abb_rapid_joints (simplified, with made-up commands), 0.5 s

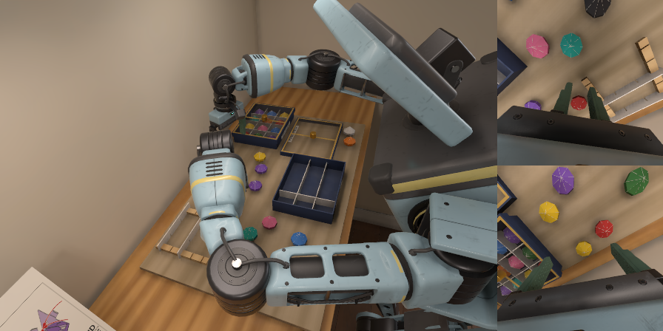R joints 131 13 -96 52 -80 92 -122, 659 -129 94, 0 0 -100, 33 94 0, 110. L joints 121 30 -82 93 91 -98 13, 542 133 72, -1 0 -100, 77 64 -1, 30. Torso joints 344. Base. Camera 231 609 693, 34 -68 -65, -92 -38 -9
T_ROB_R: MoveAbsJ [130.6,13.2,-96.2,52.4,-80.3,92.1,-121.8], v10, fine, tool0;
T_ROB_R: g_MoveTo 110.0;
T_ROB_L: MoveAbsJ [121.2,29.8,-82.2,92.7,90.6,-97.7,12.9], v10, fine, tool0;
T_ROB_L: g_MoveTo 29.8;
Set_torso [344.4];
Set_base [0.0,0.0,0.0];

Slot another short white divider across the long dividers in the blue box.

T_ROB_L: MoveAbsJ [121.2,28.0,-82.0,73.1,87.5,-97.5,-26.2], v200, fine, tool0;
